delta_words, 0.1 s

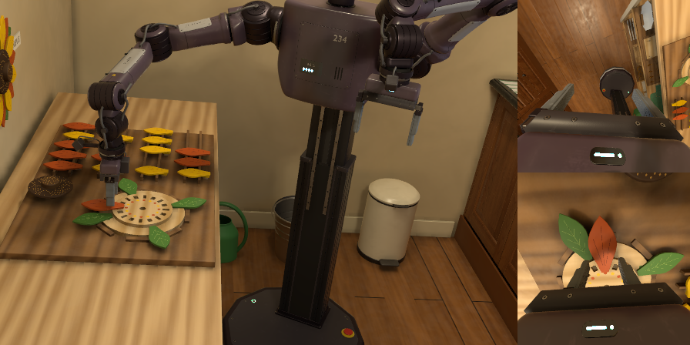R -306 902 1512, 0 100 0, -7 0 100, 54. L 333 558 1305, 0 100 0, -93 0 37, 110. Base. Camera 980, 5 46 88, 99 -10 0

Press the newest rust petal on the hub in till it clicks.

R right 15 down 4 tipaway 0 close 40 L right 0 B500500500
